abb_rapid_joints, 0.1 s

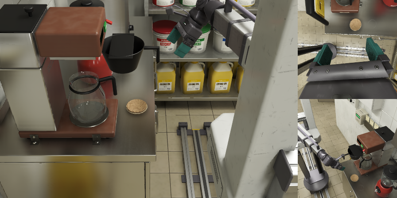R joints -17 74 85 35 -87 -86, 565 266 325, -11 57 -81, 98 20 0, 94. Torso joints 903. Camera -486 386 930, 77 -1 -63, -2 -100 0
MoveAbsJ [-16.8,74.4,85.0,35.4,-86.7,-85.6], vmax, fine, tool0;
g_MoveTo 94.0;
Set_torso [903.4];

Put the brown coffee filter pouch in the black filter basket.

MoveAbsJ [-18.8,100.4,110.8,37.0,-88.9,-88.5], vmax, fine, tool0;
